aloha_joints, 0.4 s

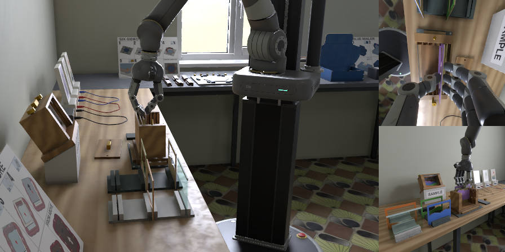R joints 25 23 -30 124 12 37 -24, 348 -365 182, 6 -8 -99, 56 -83 10, 0, tips 0 -13 176, 30 11 178, 0 11 178, -30 11 178. Torso joints 778. Base. Camera 1735 383 596, -88 -36 -29, -39 92 2
[0.429, 0.404, -0.531, 2.156, 0.206, 0.648, -0.411, 0.00, 0.000, -0.013, 0.176, 0.030, 0.011, 0.178, 0.000, 0.011, 0.178, -0.030, 0.011, 0.178, 0.778, 0.000, 0.000, 0.000]

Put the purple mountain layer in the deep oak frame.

[0.215, 0.354, -0.565, 2.162, 0.114, 0.693, -0.179, 0.17, 0.000, -0.029, 0.176, 0.030, 0.026, 0.178, 0.000, 0.027, 0.177, -0.030, 0.026, 0.178, 0.778, 0.000, 0.000, 0.000]
